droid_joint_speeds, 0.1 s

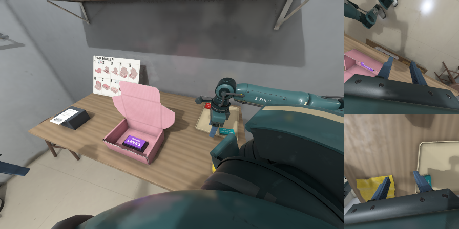R joints 105 110 -110 132 -97 89 -14, 250 -428 111, 0 1 -100, 59 -80 0, 64. L joints 80 47 -73 92 95 -90 -3, 498 203 171, -2 -26 -97, 73 65 -19, 46. Torso joints 380. Base. Head -40 41. Camera 93 -54 516, 58 -48 -66, -64 -77 0

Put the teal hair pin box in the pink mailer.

[-0.16, 0.39, 0.12, -0.64, -0.04, -0.16, -1.21, 0.42, 0.02, -0.01, 0.01, 0.00, 0.01, -0.02, 0.01, 0.58, -0.012, 0.000, 0.000, 0.00, 0.00, 0.00]
